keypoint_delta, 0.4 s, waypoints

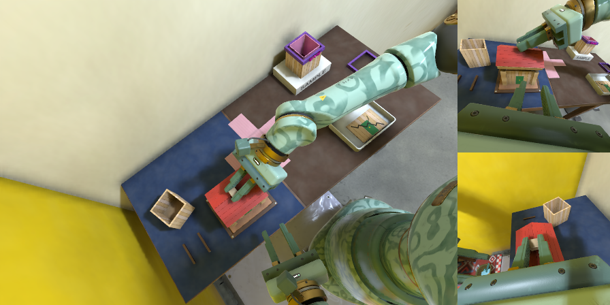R -89 567 120, -66 57 -48, -59 0 81, 17. L -1 590 29, -33 46 82, 93 1 37, 31. Base. Camera 712, -16 92 35, 98 17 0

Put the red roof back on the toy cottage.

R499508500490500514510500487 L500500501 B500500500
